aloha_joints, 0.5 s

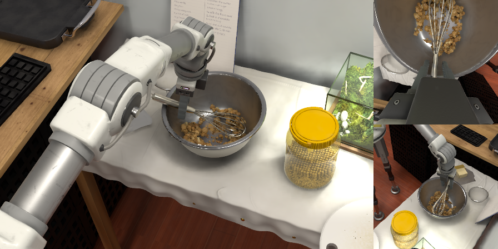R joints -36 71 12 50 1 57 72, 492 476 97, -11 19 -98, -56 -83 -9, 34. Torso joints 279. Camera 249 -353 1049, 18 62 -76, 92 -38 -9
[-0.627, 1.241, 0.207, 0.881, 0.025, 0.993, 1.262, 0.42, 0.279]

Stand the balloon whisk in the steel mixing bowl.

[-0.598, 1.081, 0.210, 0.998, 0.036, 1.037, 1.261, 0.92, 0.279]
